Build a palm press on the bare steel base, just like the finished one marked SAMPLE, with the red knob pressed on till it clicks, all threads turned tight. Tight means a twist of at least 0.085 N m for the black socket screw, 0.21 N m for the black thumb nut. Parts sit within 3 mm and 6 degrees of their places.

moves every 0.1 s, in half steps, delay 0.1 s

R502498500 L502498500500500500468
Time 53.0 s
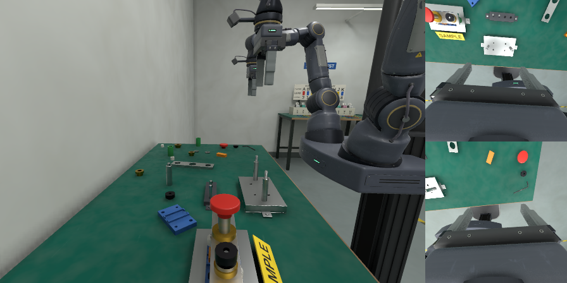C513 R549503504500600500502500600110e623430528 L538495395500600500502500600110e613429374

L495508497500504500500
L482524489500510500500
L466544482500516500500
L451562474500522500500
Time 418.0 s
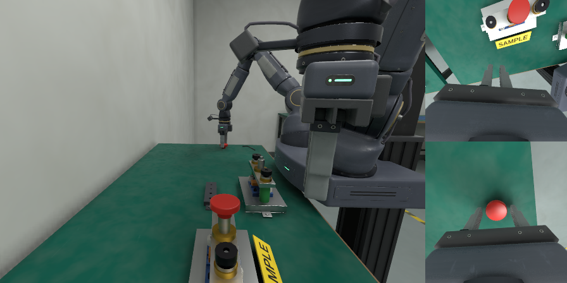C513 R519574539500600500526500597057e552448518 L534527308500600500536500593015e592430345

R500498500500500500460
R500498500500500500490
R502500502500500500490
R502500502500500502490
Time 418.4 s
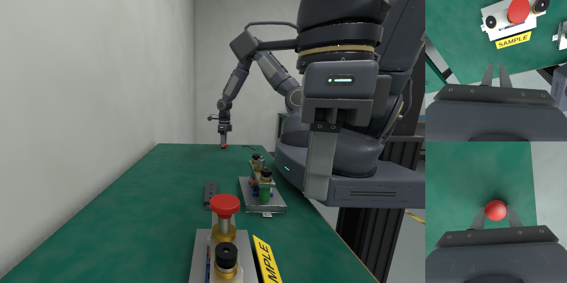C513 R519575539500600500526500597046e552448518 L534527308500600500536500593015e592430345

hold
R502498500500500500500
hold
hold
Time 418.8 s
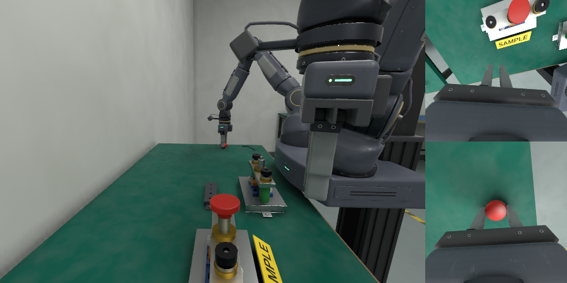C513 R519575539500600500526500597046e552448518 L534527308500600500536500593015e592430345

hold
R501476496
R503454485
R510450454
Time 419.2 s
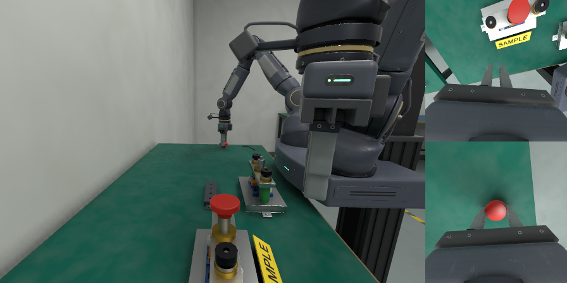C513 R519571539500600500526500597046e553447518 L534527308500600500536500593015e592430345

R515458422
R517464403
R520468395
R522472393
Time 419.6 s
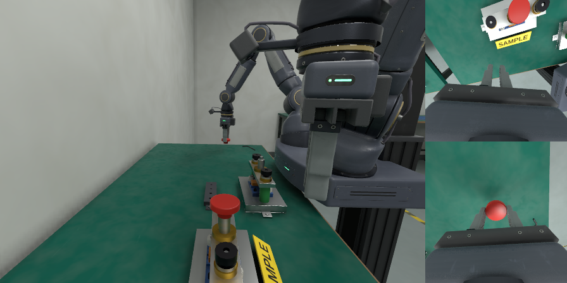C513 R522562519500600500526500597046e561436506 L534527307500600500536500593015e592430345

R521472391
R520474395
R520474393
R520474393
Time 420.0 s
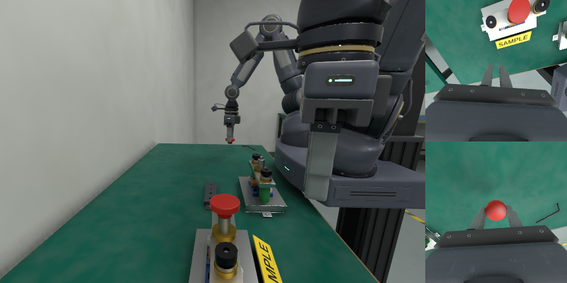C513 R526556496500600501526499597046e567431497 L534527307500600500536500593015e592430345

R520472393
R520472395
R520474395
R520474395e517490456
